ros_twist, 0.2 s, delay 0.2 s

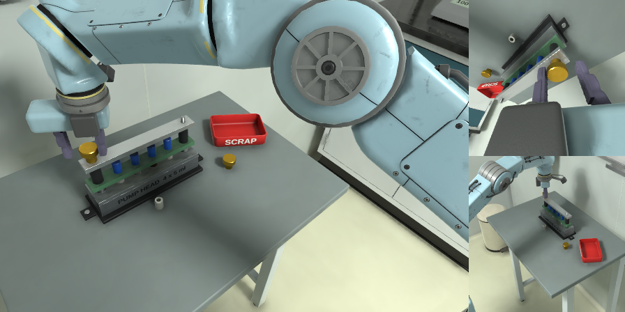R 718 222 149, 0 0 -100, 48 87 0, 41. Camera 297 335 527, 50 -52 -69, -65 -75 8

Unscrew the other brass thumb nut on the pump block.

twist: {linear: {x: -0.012, y: -0.001, z: 0.000}, angular: {x: 0.00, y: 0.00, z: -0.60}}
gripper: {position: 0.041}
